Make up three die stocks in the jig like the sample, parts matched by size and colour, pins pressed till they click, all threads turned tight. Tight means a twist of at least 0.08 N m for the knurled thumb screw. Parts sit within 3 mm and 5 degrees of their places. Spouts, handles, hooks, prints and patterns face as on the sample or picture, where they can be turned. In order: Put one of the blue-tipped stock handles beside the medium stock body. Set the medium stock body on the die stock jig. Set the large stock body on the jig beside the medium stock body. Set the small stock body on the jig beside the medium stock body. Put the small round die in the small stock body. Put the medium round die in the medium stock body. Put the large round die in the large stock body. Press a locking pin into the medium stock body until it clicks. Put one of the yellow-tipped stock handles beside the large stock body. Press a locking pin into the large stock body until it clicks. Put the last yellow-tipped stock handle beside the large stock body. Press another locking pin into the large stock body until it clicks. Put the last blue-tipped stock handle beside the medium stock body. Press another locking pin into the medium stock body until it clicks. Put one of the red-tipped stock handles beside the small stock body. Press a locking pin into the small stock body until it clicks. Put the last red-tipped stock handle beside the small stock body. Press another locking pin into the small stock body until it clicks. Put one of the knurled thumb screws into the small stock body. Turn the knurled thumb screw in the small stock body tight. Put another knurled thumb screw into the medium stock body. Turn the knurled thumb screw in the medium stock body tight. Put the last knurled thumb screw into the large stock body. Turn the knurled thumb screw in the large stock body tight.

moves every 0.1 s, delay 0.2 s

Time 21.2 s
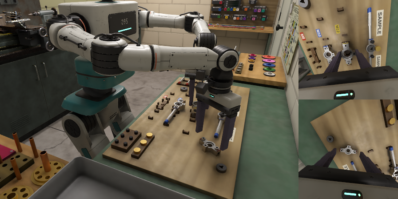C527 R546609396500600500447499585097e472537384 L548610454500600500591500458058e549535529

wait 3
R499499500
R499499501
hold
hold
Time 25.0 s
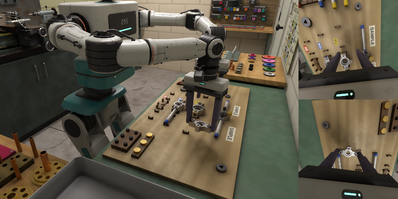C527 R536604417501600499408501539079e470534382 L566606471500600500588500452067e552533544

R476500554501457501500 L544500539501504500500
R476500554501457501500 L542500537501503499500
R476500554500457501500 L534503530500503499500
R476500553500457501500 L525505522
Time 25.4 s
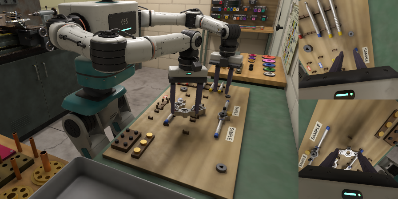C527 R525604441500600500403500475079e475535385 L585606488499600500585501448039e552534555

R477500552501458500500 L515509513
R478501549501461500500e519498522 L507512505
R482505540500468500500 L502513501
R487508530500476500500 L500511500500501500500
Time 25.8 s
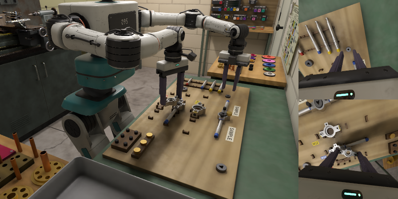C527 R515604463500600500437500422079e483535395 L592609495500600500584500446039e552535557

R492510517501486501500 L499509500
R497508507 L500504499
R499506502500499500500 L500502499
R500504500
